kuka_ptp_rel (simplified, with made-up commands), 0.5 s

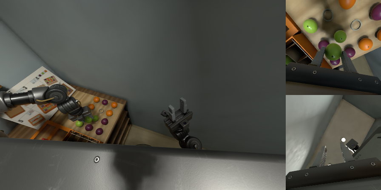R joints -21 -1 -8 129 -34 53 -6, 286 -109 482, 18 30 94, -56 82 -15, 40. L joints 63 67 -97 121 -67 -25 -10, 335 408 127, 0 1 -100, 50 -87 0, 47. Torso joints 898. Base. Camera 121 5 782, 56 3 -83, 5 -100 0

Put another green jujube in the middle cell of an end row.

R: PTP_REL {A1 0.09, A2 -0.03, A3 -0.02, A4 -0.08, A5 0.00, A6 -0.06, A7 -0.01}
L: PTP_REL {A1 -13.02, A2 13.18, A3 -3.47, A4 11.96, A5 13.91, A6 -12.00, A7 -8.99}
L: GRIP(41.5)
